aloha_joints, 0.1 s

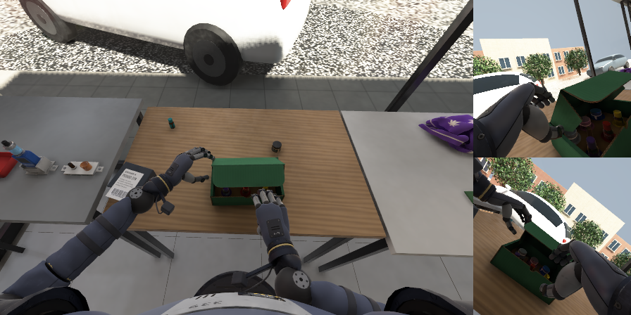R joints -8 35 -64 132 -61 -64 74, 341 -61 144, 58 10 -81, 80 13 59, 55, tips 14 11 125, 21 82 125, 4 82 125, -13 82 121, -28 84 109. L joints 1 39 -32 104 124 -10 -69, 488 95 140, 37 -67 -64, -71 24 -66, 53, tips 15 -13 124, 21 -81 126, 4 -81 125, -12 -81 122, -27 -83 109. Torso joints 805. Base. Head 0 54. Camera 123 0 706, 58 0 -81, 0 -100 0
[0.013, 0.678, -0.554, 1.822, 2.159, -0.167, -1.201, 0.55, 0.015, -0.013, 0.124, 0.021, -0.081, 0.126, 0.004, -0.081, 0.125, -0.012, -0.081, 0.122, -0.027, -0.083, 0.109, -0.148, 0.613, -1.120, 2.301, -1.060, -1.110, 1.291, 0.58, 0.014, 0.011, 0.125, 0.021, 0.082, 0.125, 0.004, 0.082, 0.125, -0.013, 0.082, 0.121, -0.028, 0.084, 0.109, 0.805, 0.000, 0.000, 0.000, 0.001, 0.950]

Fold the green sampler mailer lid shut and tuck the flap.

[0.014, 0.650, -0.568, 1.817, 2.143, -0.156, -1.204, 0.51, 0.015, -0.016, 0.124, 0.021, -0.078, 0.126, 0.004, -0.078, 0.125, -0.012, -0.078, 0.122, -0.027, -0.081, 0.109, -0.148, 0.614, -1.120, 2.302, -1.060, -1.110, 1.291, 0.57, 0.015, 0.012, 0.125, 0.022, 0.082, 0.125, 0.004, 0.082, 0.125, -0.013, 0.083, 0.121, -0.028, 0.084, 0.109, 0.805, 0.000, 0.000, 0.000, 0.000, 0.948]
